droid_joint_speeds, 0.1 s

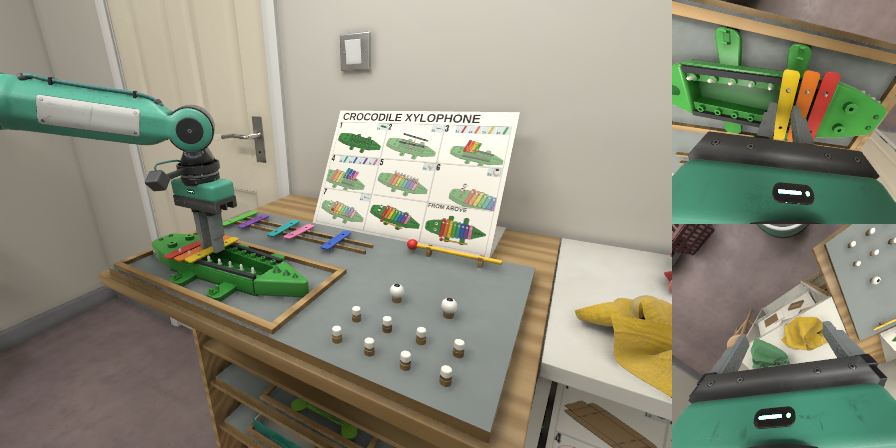R joints 102 37 -86 100 -79 99 -110, 577 -153 281, 0 0 -100, 10 100 0, 110. L joints 91 91 -104 116 84 -78 42, 421 517 65, 0 0 -100, -30 95 0, 22. Torso joints 640. Base. Camera 197 -109 336, 60 72 -36, 76 -65 -4

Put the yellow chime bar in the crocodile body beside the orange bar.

[0.00, 0.00, 0.00, -0.01, 0.00, 0.00, 0.00, 0.00, 0.00, -0.02, 0.00, -0.06, 0.06, 0.00, -0.05, 0.68, 0.000, 0.000, 0.000, 0.00]
